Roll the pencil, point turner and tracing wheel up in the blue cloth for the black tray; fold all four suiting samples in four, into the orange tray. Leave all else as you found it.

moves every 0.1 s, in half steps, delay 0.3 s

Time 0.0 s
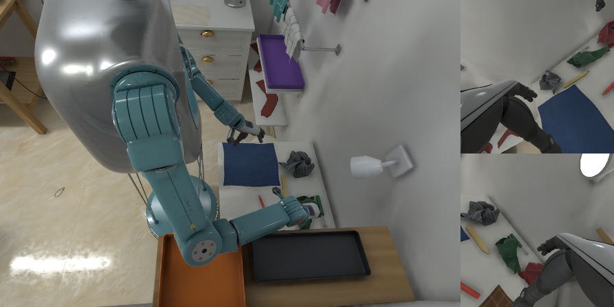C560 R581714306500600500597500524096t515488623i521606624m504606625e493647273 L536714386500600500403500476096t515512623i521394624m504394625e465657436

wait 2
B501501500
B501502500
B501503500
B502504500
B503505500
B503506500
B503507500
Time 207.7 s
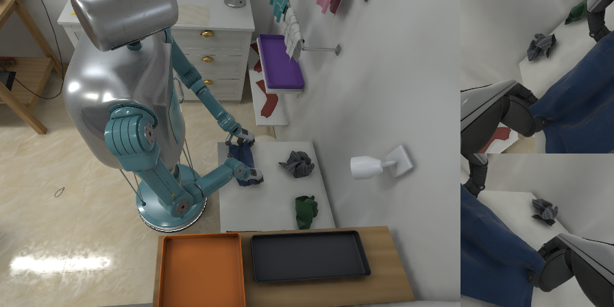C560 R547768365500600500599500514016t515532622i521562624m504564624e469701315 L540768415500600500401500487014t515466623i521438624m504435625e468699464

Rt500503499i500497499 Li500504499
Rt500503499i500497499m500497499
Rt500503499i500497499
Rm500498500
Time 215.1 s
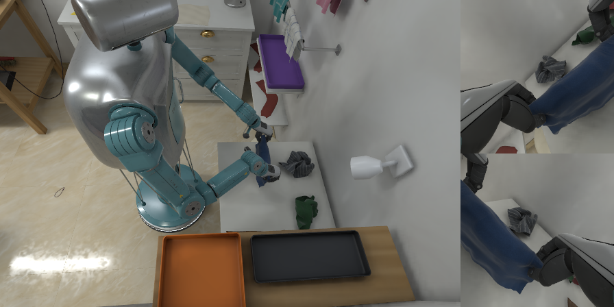C560 R562747359500600500600500507000t516539623i522554625m504553624e480696312 L559747410500600500400500493001t515460623i520444624m504443624e482692461

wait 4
R500498500 L500498500
R500490500e500492500 L500492500e495496498
R500480500e496484506 L500482500e487488490
R500470500e491474510 L500470500499500498500e483480486
R500464500e490466513 L498462501e483470486
R500456500e490460513 L500454500e485462487
R500448500e491458510 L500448500e487460486
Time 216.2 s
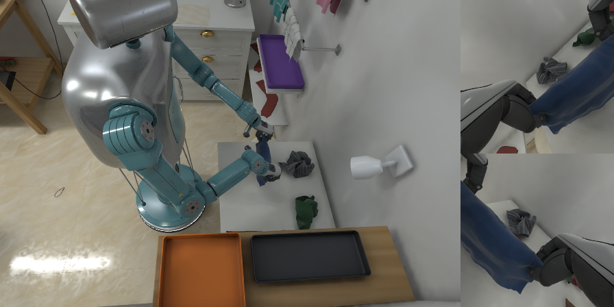C560 R562742359500600500600500507000t516539623i522554625m504553624e479693313 L559742410500600500400500493001t515460623i520444624m504443624e481689459

R498448501e492458508 L500446500e490460487
R500452500e494458507 L499452498e491460489
R500458500e494458507 L500458500e493460488
R500462500e494458507 L500462500e493458490
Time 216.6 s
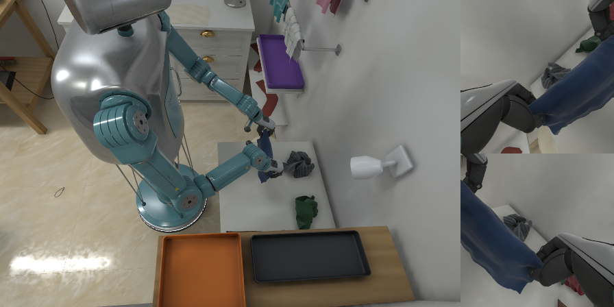C560 R562732359500600500600500507000t516539623i522554625m504553624e477685316 L559732410501600500400501493001t515460623i520444624m504443624e478681456

R500460500e494458507 L500460500e493458490
R500456500e494458507 L500456500e493458490
R500458500e496458506 L500458500e494458492
R500458500e496458506 L500458500e494458492
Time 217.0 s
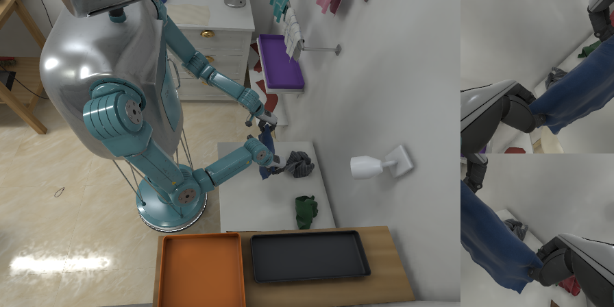C560 R562724359500600500600500507000t516539623i522554625m504553624e476676317 L559724410500600500400500493001t515460623i520444624m504443624e476672454

R500460500e496458506 L500460500e494458492
R500458500e495458504 L500458500e494458492
R500460500e495458504 L500460500e494458492
R500458500e496458506 L500458500e494458492
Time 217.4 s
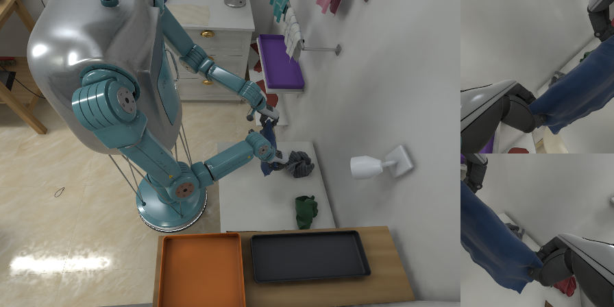C560 R562715359500600500600500507000t516539623i522554625m504553624e476667319 L559715410501600500400501493001t515460623i520444624m504443624e475663452

R500458500e496458506 L498458501e494458492
R500454500e496458506 L498456501e494458492
R500456500e496458506 L500456500e496458491
R500458500e496458506 L502458499e496458491
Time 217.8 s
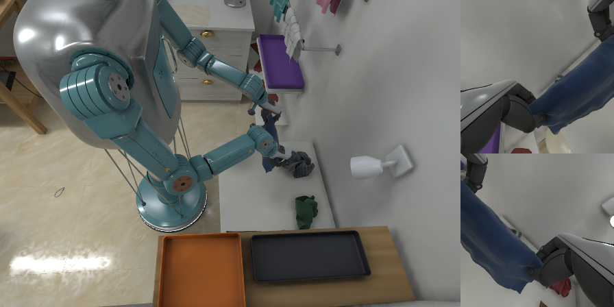C560 R562706359500600500600500507000t516539623i522554625m504553624e475658320 L559706410501600500400500493001t515460623i520444624m504443624e474655451

R500460500e496458506 L500460500e496458491
R500458500e496458506 L500458500e496458491
R500456500e496458506 L500456500e495458489
R500460500e495460509 L500460500e494458487
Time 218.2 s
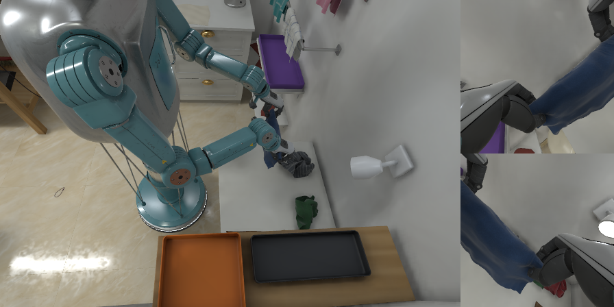C560 R562697359500600500600500507000t516539623i522554625m504553624e474649321 L559697410501600500400500493001t515460623i520444624m504443624e473646449

R500470500e495460509 L498470501e494460487
R500480500e495472509 L498480501e494470487
Re494488507 L500490500e495486489
Le497498493
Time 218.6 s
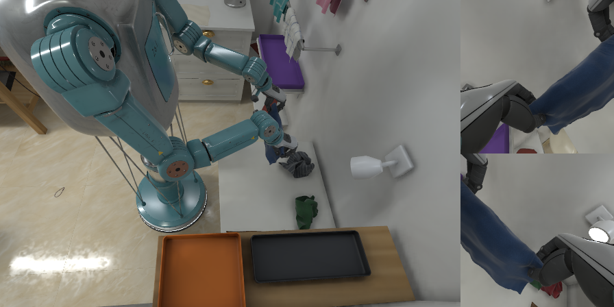C560 R562689359500600500600500507000t516539623i522554625m504553624e473640323 L559689410500600500400500493001t515460623i520444624m504443624e471637447

hold
hold
R485476506502506495500e490504483 L495476509501506497500e498504525
R470454516505510491500e483506466 L490454517501512493500e497506552
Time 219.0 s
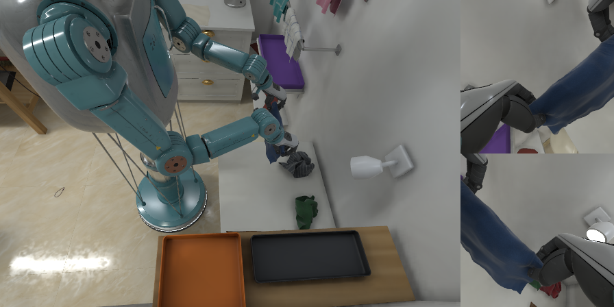C560 R562688359500600500600500507000t516539623i522554625m504553624e473638324 L559688410500600500400500493001t515460623i520444624m504443624e470635445

R461444521507510490500e479506468 L487444521502514490500e495502563
R462444523507510490500e476508484 L487446519502512490500e500496564
R464448522507510490500 L488446518500512491500e501492563
R464448522507510490500 L487448519500514491500e498492555
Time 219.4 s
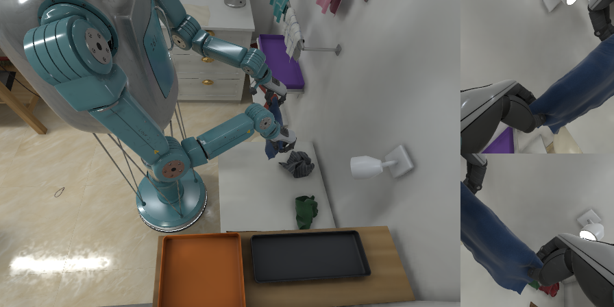C560 R557680362505600503600495502000t516539623i522554625m504553624e470639319 L557680413505600501400505500001t515459623i520444624m504443624e470636454

R463446521507512490500e482504495 L487446519502514490500
R463446521507512490500e489502490 L487446519502514490500
R465448520507510490500e487504501 L488446518500514491500
R465448520507510490500e483508512 L489448520501512493500
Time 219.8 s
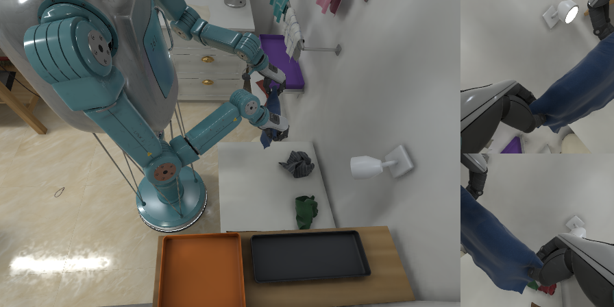C560 R550669367513599507599487493000t516539623i522554625m504553624e464641319 L555669417512599501401512510001t515459623i520443624m504443624e469635465

R464446522507510490500e495502502 L489448520503512492500
R464446522507510490500e501500502 L489446520502512490500
R463448521507510490500e502500505 L489446520500514491500
R465452520505510491500e511498504 L488450518500512491500
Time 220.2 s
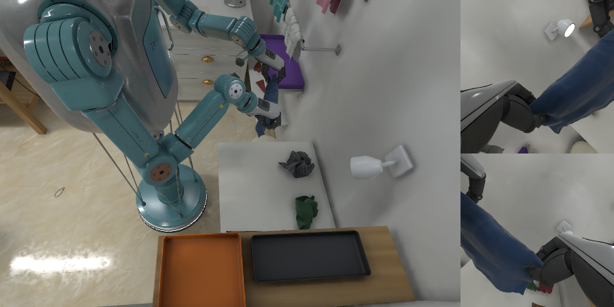C560 R542657371521597511597481485000t516539623i522554625m504553624e462642319 L552658421519598501404518519001t516459623i520443624m504443624e468633473

R480468513504506494500e513496501 L492468512501508493500
Re508496499
hold
hold
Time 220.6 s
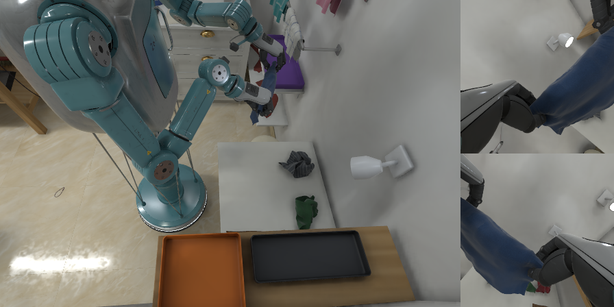C560 R536648375528595513594475478000t516539623i522554625m504553624e463642319 L550648425526597500407525528001t516459623i520443624m504443624e467631480

hold
hold
hold
hold
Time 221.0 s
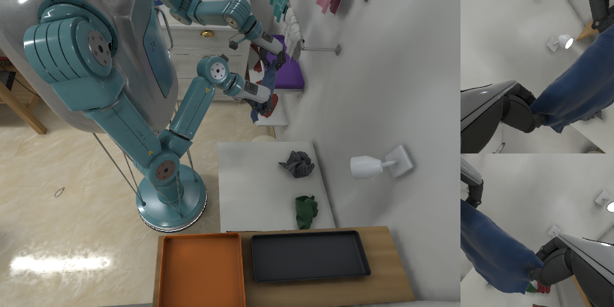C560 R536648375528595513594476478000t516539623i522554625m504553624e464642319 L550648425526597500407524528001t516459623i520443624m504443624e467631480

hold
hold
hold
hold
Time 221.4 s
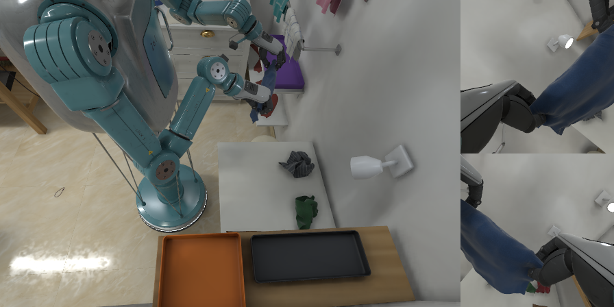C560 R536648375528595513594476478000t516539623i522554625m504553624e464642319 L550648425526597500407524527001t516459623i520443624m504443624e467631480

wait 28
B500500499
B501499498
B501499498
B501499497
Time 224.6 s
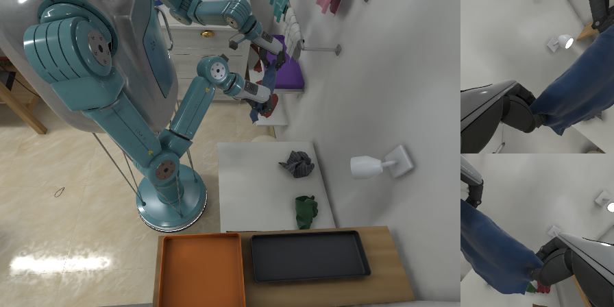C560 R536648375528595513594476478000t516539623i522554625m504553624e464642319 L550648424526597500407524528001t516459623i520443624m504443624e467631480

B501499496
B501499496
B501498495
B502498494
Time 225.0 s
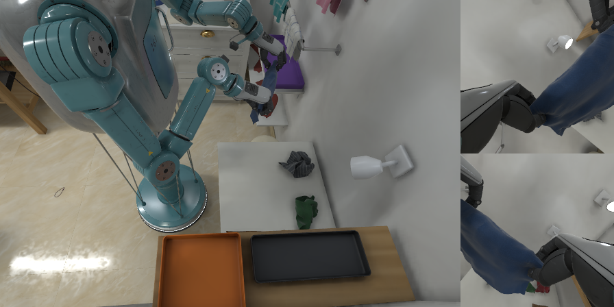C560 R537648373528595513594476477000t516539623i522554625m504553624e463642318 L551648423526597500407524528001t516459623i520443624m504443624e468631479

B502498494
R500500500 B502498494
B502498493
B503498493
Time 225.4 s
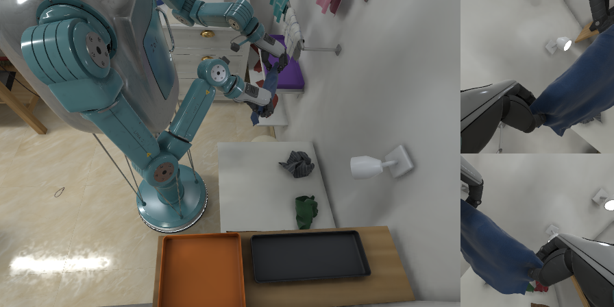C560 R537648371528595513594476475000t516539623i522554625m504553624e463642317 L552648421526597500408524530001t516459623i520443624m504443624e470631478

B503497492
B503497492
B502497492
B502497492
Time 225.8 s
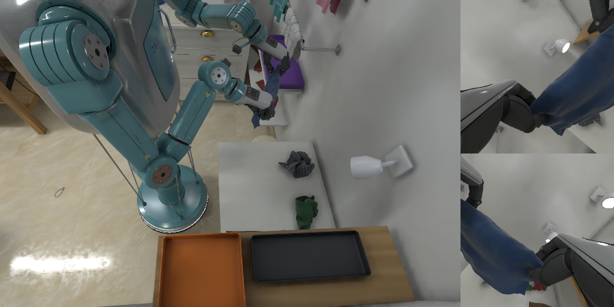C560 R538648368528595512593475473000t516539623i522554625m504553624e462642315 L554648417526597499408524532001t516459623i520443624m504443624e473631476

B503497491
B503498491
B503498491
B503497491
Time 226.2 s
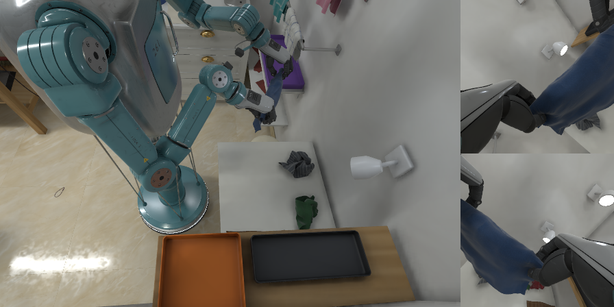C560 R538648364529595511593476471000t516539623i522554625m504553624e462642313 L556648413526597499409524534001t516459623i520443624m504443624e477631474

B503497491
B503497491
B503497492
B502497492
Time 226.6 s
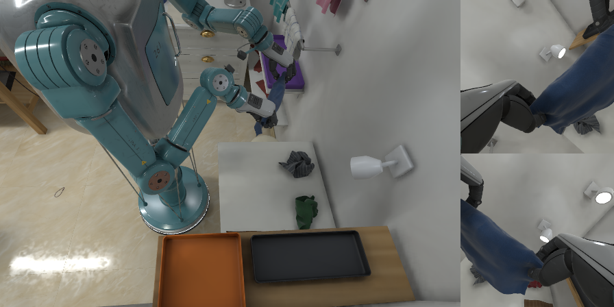C560 R539648360529595511592476469000t516539623i522554625m504553624e461642311 L558648408525597498410524536001t516459623i520443624m504443624e480631472

B502497492
B502497492
B503498493
B503498493
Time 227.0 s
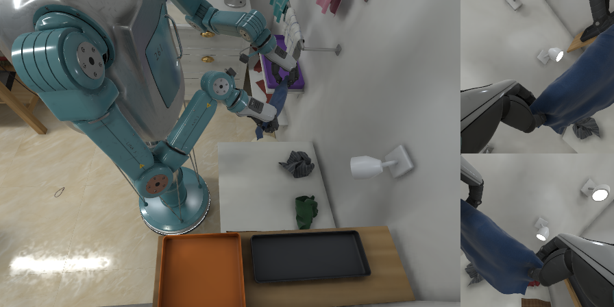C560 R539648356529595510591476466000t516539623i522554625m504553624e460642310 L560648404525597497411524539001t516459623i520443624m504443624e484631469

B502498493
B502498494
B502498494
B501498495
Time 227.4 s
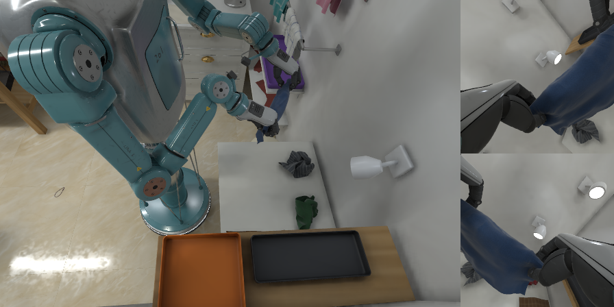C560 R540648353529595509590476464000t516539623i522554625m504553624e460642308 L561648400525597497412524541001t516459623i520443624m504443624e486631467

B501499496
B501499496
B501499497
B501499498
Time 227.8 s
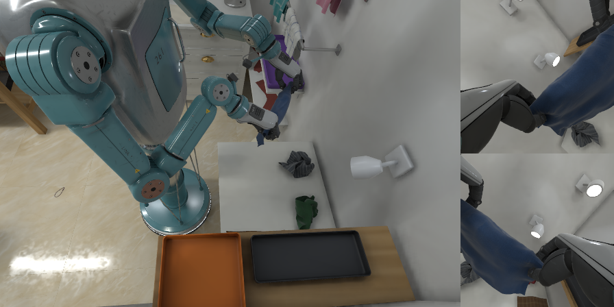C560 R540648350530595509589476463000t516539623i522554625m504553624e459642307 L562648397525597496413524542001t516459623i520443624m504443624e488631465

B501499498
hold
hold
hold
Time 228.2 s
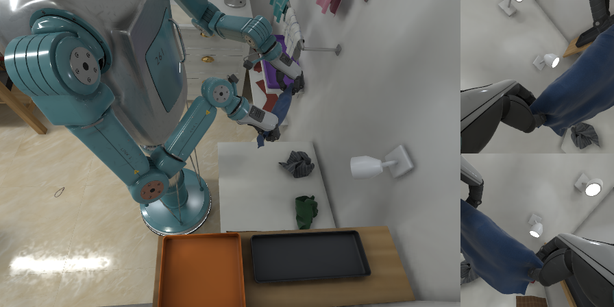C560 R540648349530595508589476462000t516539623i522554625m504553624e459642306 L562648396525597496413524543001t516459623i520443624m504443624e489631465

B500500499
B501500498
B501499497
B501499497
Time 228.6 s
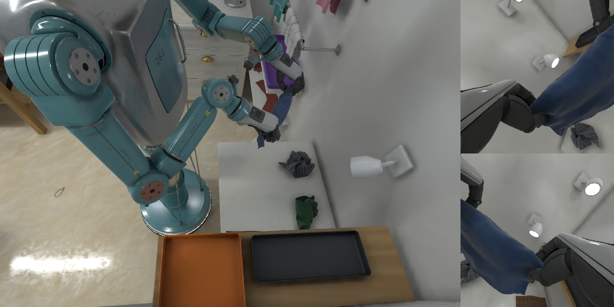C560 R540648349530595508589476462000t516539623i522554625m504553624e459642306 L562648395525597496413524543001t516459623i520443624m504443624e490631464

B501499497
B501499496
B501498495
B502498495
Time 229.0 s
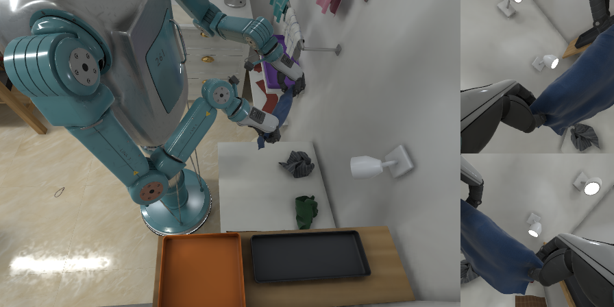C560 R540648348530595508589476461000t516539623i522554625m504553624e458642306 L563648394525597496413524544001t516459623i520443624m504443624e491631464

B502498494
B502498493
B502498493
B503498493
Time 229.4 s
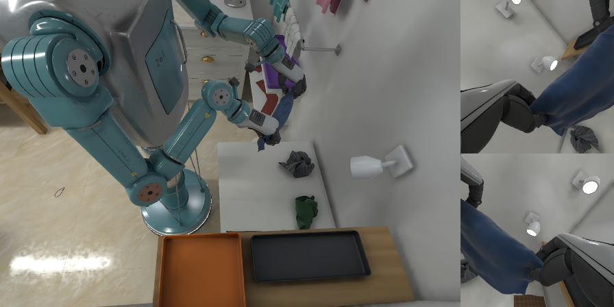C560 R540648345530595508588476460000t516539623i522554625m504553624e458642304 L564648391525597495414524545001t516459623i520443624m504443624e493631462

B503497493
B503497492
B502497492
B502497491
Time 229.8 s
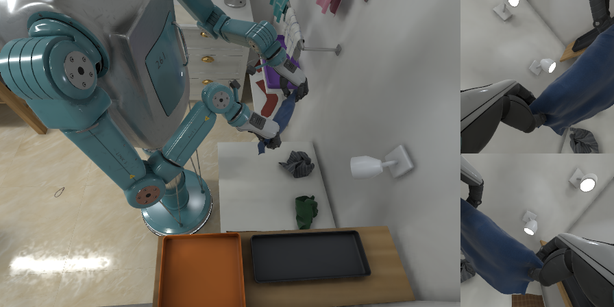C560 R540648342530595507587476458000t516539623i522554625m504553624e457642303 L565648387525597495415524547001t516459623i520443624m504443624e495631460

B503497491
B503497491
B503497491
B503497491
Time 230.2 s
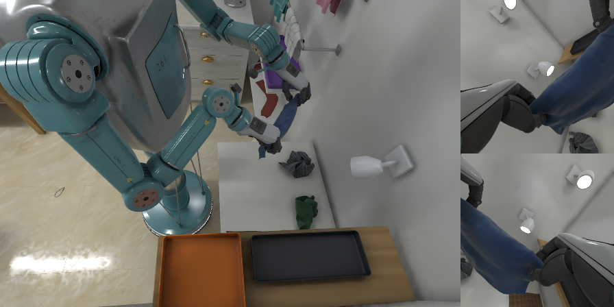C560 R540648338530595506586476456000t516539623i522554625m504553624e456642301 L566648383525597494416524549001t516459623i520443624m504443624e498631457

B503498492
B503498492
B502497491
B502497491
